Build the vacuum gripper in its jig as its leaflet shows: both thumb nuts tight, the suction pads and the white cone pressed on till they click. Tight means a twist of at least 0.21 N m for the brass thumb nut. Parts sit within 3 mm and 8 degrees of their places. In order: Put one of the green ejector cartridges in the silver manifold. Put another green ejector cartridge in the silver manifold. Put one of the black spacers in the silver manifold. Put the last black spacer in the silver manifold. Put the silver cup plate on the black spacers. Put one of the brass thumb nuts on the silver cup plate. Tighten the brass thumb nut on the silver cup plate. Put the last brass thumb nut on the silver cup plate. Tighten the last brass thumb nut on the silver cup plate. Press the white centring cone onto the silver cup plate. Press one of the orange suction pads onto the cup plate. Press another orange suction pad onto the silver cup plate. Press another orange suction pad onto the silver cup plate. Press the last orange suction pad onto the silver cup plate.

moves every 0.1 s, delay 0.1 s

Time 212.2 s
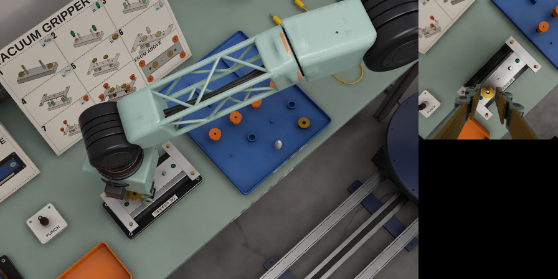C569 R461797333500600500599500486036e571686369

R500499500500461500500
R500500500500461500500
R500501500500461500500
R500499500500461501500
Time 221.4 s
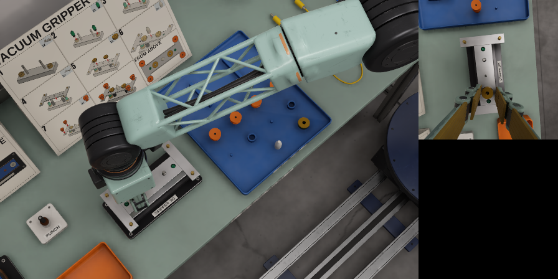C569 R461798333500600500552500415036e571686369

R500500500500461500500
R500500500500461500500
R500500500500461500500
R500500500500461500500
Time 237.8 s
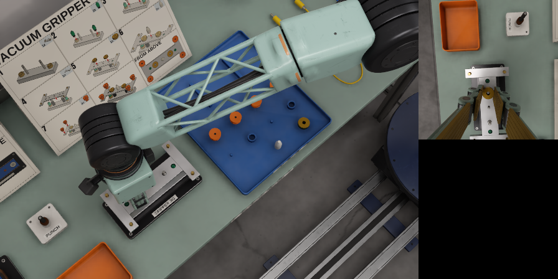C569 R461798333500600500450500587026e571687369

hold
R501500499499500499510
hold
hold
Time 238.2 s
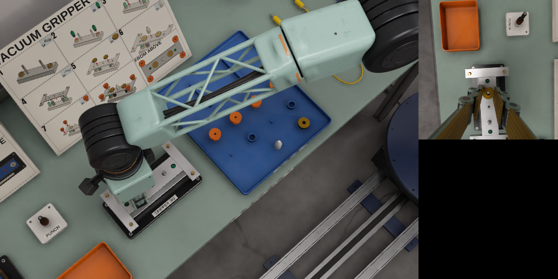C569 R461798333500600500450500587029e571687369

R500499500500500500500
R500500501500498500500
R500500500500492500500
R500501500500483500500
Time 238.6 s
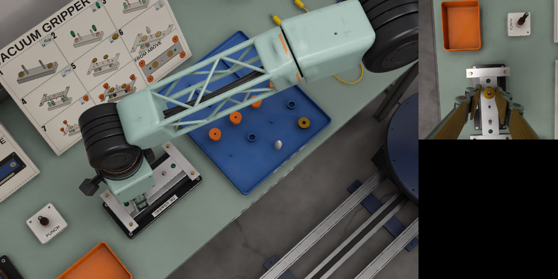C569 R462798333500600500448500585036e571687369

R500501500500472500500
R500500500500464500500
R500500500500461500500
R500500500500460500500
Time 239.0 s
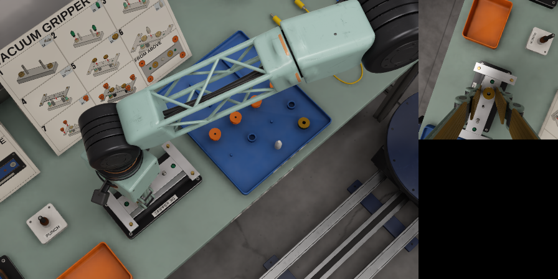C569 R461798333500600500415500553036e571687369

R500500500500460500500
R500500500500460500500
R500500500500461500500
R500500500500461500500
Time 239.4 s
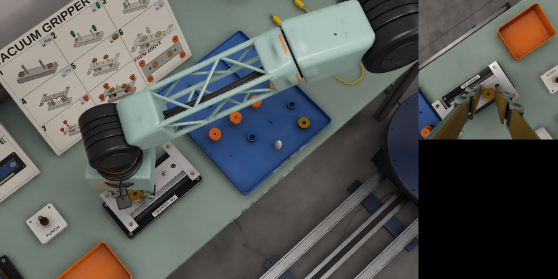C569 R461798333500600500400500494036e571687369

R500500500500460500500
R500500500500460500500
R500500500500461500500
R500500500500461500500
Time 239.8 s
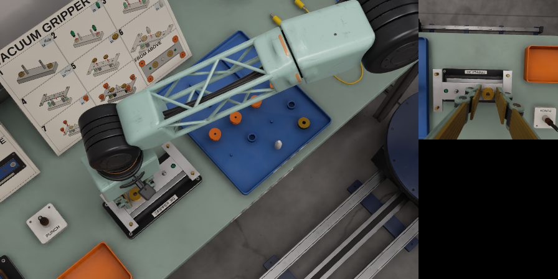C569 R461798333500600500422500438036e571687369

R500500500500461500500
R500500500500461500500
R500500500500460500500
R500500500500460500500
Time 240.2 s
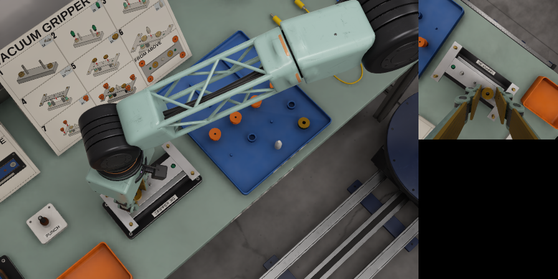C569 R461798333500600500472500404036e571687369

R500500500500461500500
R500500500500461500500
R500500500500461500500
R500500500500460500500
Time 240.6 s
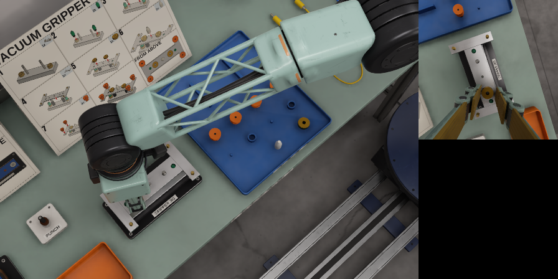C569 R461798333500600500532500405036e571687369

R500500500500460500500
R500500500500470500500
R500500500500486500500
hold
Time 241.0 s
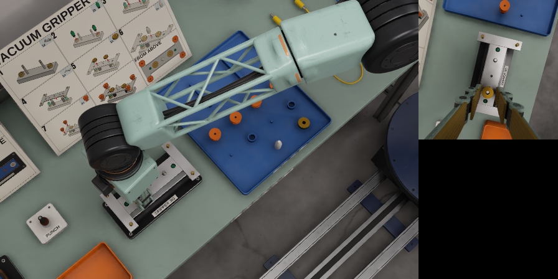C569 R461798333500600500574500433036e571687369

hold
R500500500500501500463
hold
hold
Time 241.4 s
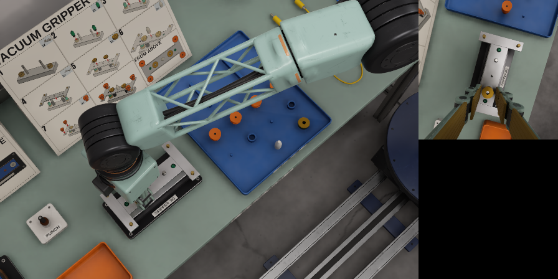C569 R461798333500600500574500433033e571687369

hold
hold
hold
R501500499500509500500
R501500499500525500500
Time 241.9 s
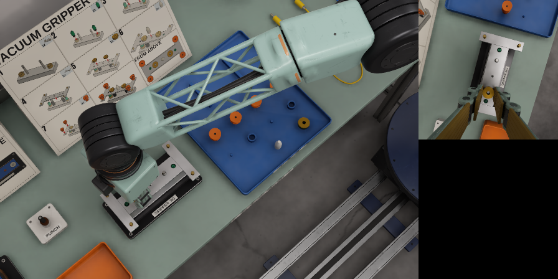C569 R461798333500600500573500431027e571687369

R501500499500536500500
R501500500500540500500
R501500499500540499500
R501500499500540499500
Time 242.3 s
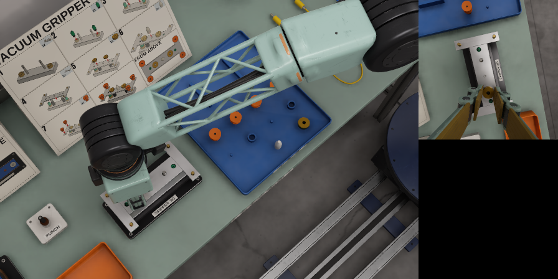C569 R461798333500600500527500404027e571686369

R501500499500540500500
R501501499499540500500
R501501499499541500500
R501500499499541499500
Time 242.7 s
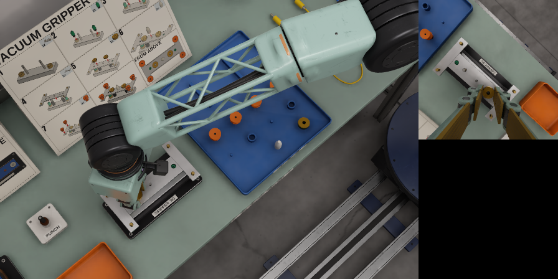C569 R461798333500600500467500406027e571686369

R501500499500540499500
R500501499500540499500
R500500499500540500500
R500500499500540500500
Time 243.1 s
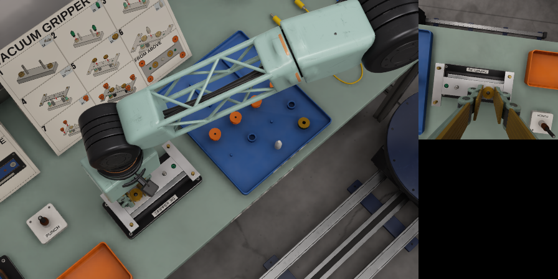C569 R461798333500600500419500442027e571687369

R501500498500541500500
R501500499500541500500
R500499500500540500500
R500499500499540500500
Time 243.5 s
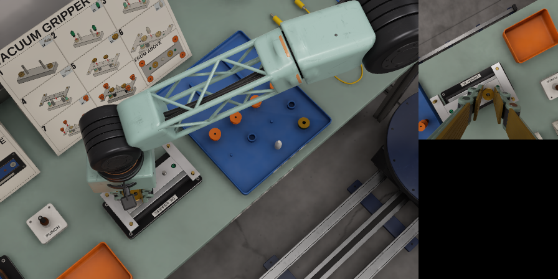C569 R461798332500600500400500499026e571687368

R501499501500541500500
R501499501500541500500
R501500500500531499500
R501500500500514499500
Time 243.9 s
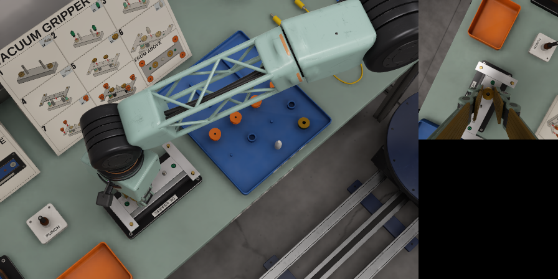C569 R461798333500600500417500555027e571686369

R501500500500504500500
hold
hold
R501500500500508499500
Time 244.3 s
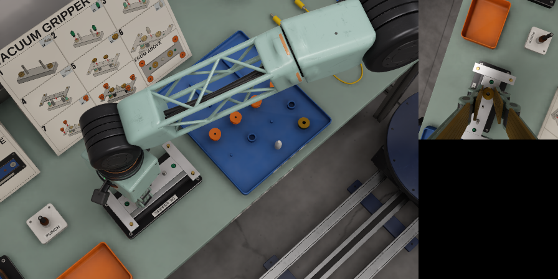C569 R461798333500600500421500561027e571686369

R501500499500515499500
R501500499500517500500
R501500499500517500500
R501500500500517500500
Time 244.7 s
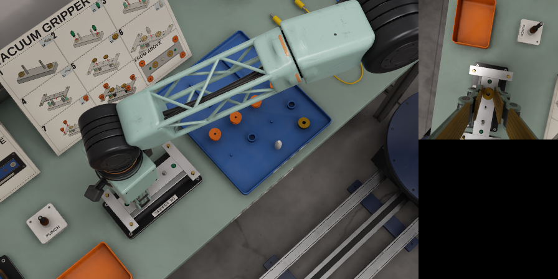C569 R461798333500600500435500576027e571687369

R501500500499516500500
R501500499499510500500
hold
R501500499500501499500
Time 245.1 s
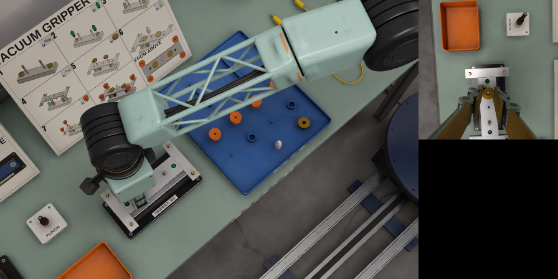C569 R461798333499600500450500587026e571686369

hold
hold
R501500499500500500510
hold
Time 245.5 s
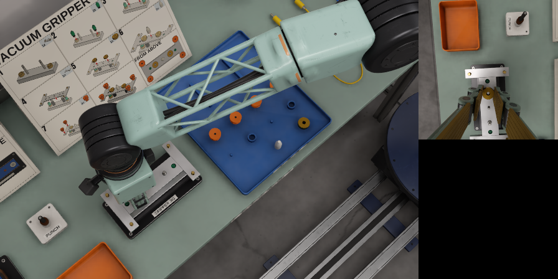C569 R461798333500600500450500587026e571687369

hold
hold
hold
hold
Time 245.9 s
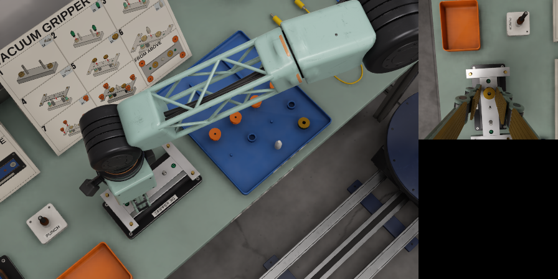C569 R462798333500600500450500587036e571687368

R502492501500500500506
R505484503500499500500
R514482507500495500500
R522487511500489500500
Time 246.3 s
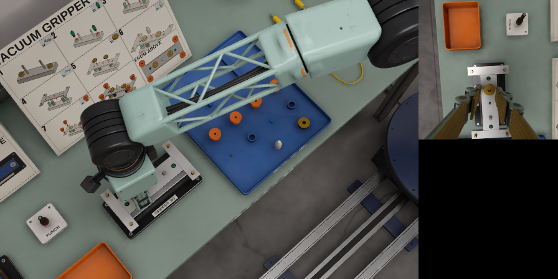C569 R463794334500600500449500586040e572683369

R529492515500481500500
R533493517500474499500
R535496518500470499500
R536498518500469499500
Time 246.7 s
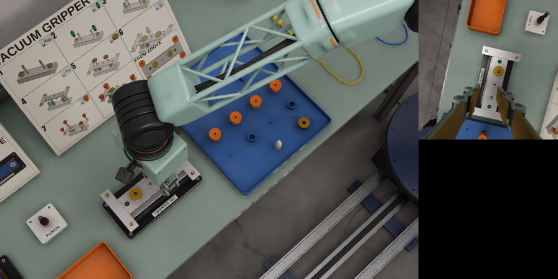C569 R476791340499600500424499565042e580664373

R537499518501468498500
R535499518501467498500
R535499518501466498500
R536499519501465498500
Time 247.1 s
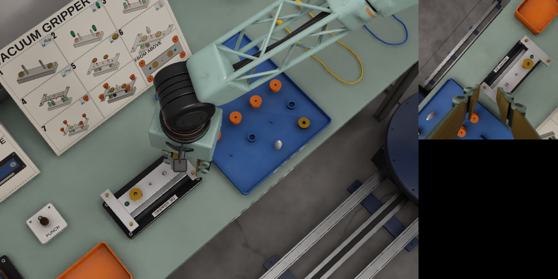C569 R492791348498600499402499520042e590648378

R536501518501465498500
R535502519501464498500
R535502519501463498500
R535503518501463498500
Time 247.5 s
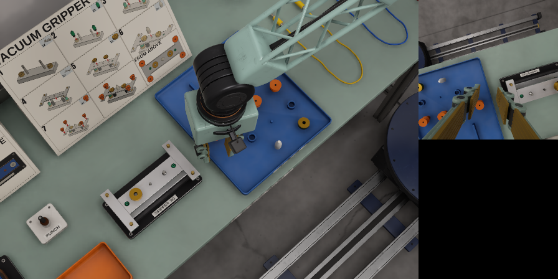C569 R508792356498600499406498465042e599636382

R536503518501464498500
R535504518501464498500
R535503518501463498500
R536504518501463498500
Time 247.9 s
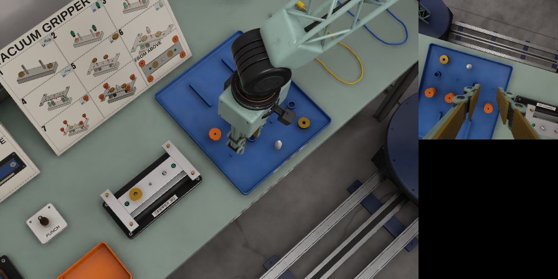C569 R524793364499600499440499420042e606627386

R536504518501464499500
R536504519501465499500
R535503518501466498500
R535504518501467498500
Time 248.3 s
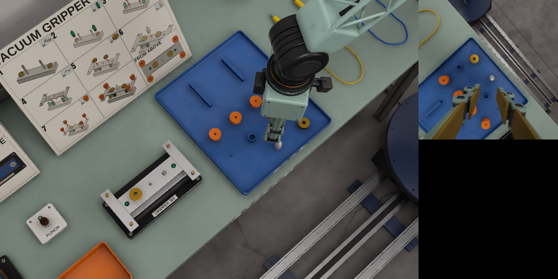C569 R540795372498600499491499400042e614620391

R533507517501468498500
R531509516501469498500
R527513514501470499500
R522515511501472499500
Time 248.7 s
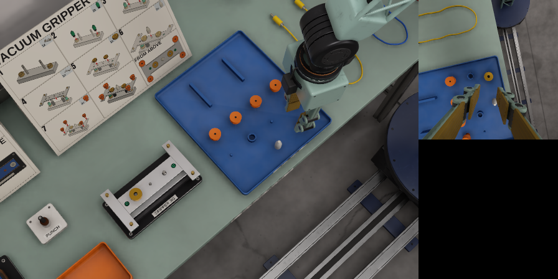C569 R554798380499600499539500408042e618615394

R513517507501478498500
R506515503501484498500
R501509500500492499500
R500502499500498500500
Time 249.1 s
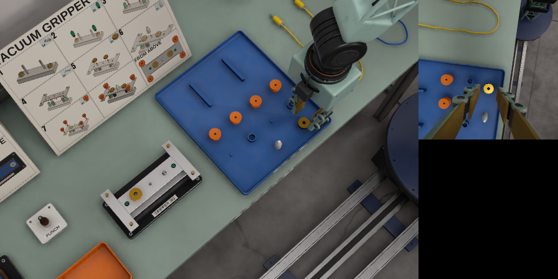C569 R559805382500600500565500424042e616617395

R500500500
hold
R500501500
R500506500
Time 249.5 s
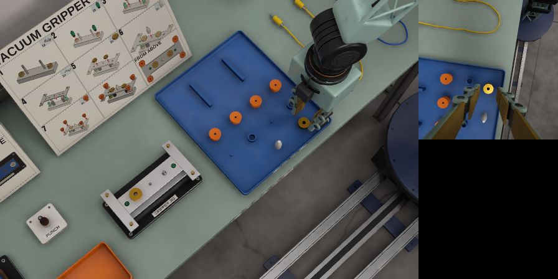C569 R559805382500600500566500425042e616617395

R500512500
R500515501
R500514501
R499513500
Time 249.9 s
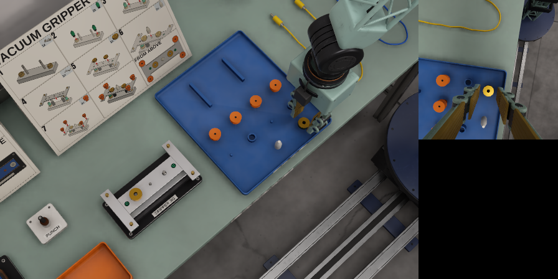C569 R559810382500600500566500424042e612620394

R500513500
R500508500
hold
hold
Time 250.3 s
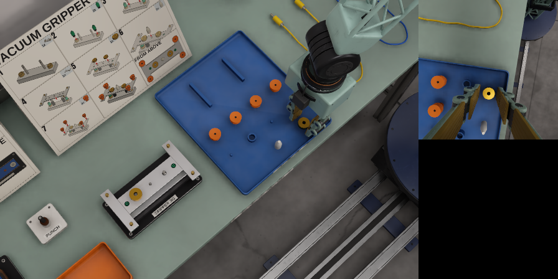C569 R559815382500600500566500424042e609624393

hold
R500500500500500500460
R500500500500500500460
R500500500500500500460
R500500500500500500460
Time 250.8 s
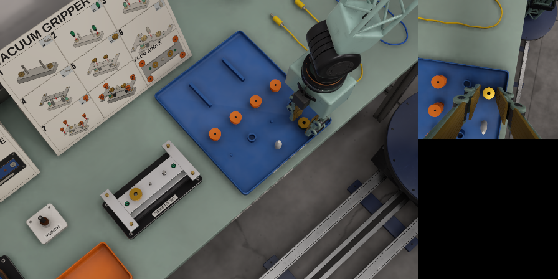C569 R559815382500600500566500424035e609623393

hold
hold
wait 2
R500489500
R500477500500498500500
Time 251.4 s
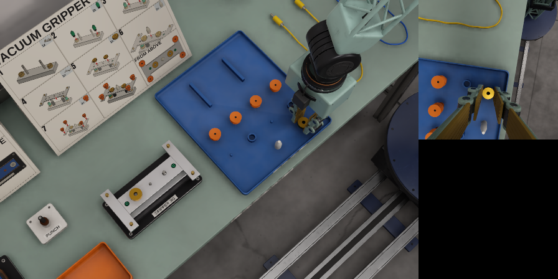C569 R559815382500600500566500424027e609623393

R501463500500489500500
R498457499500480499500
R490456495501473499500
R478463490501469499500
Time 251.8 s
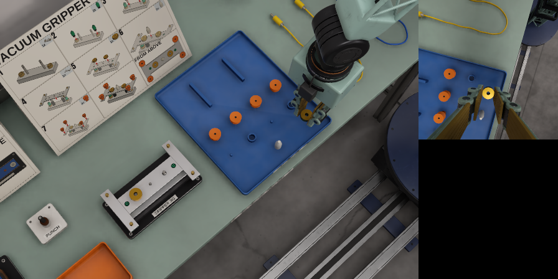C569 R559800382499600499577500436027e619615395

R466478484500467499500
R458492480500466499500
R453501478500464500500
R453502478499463501500
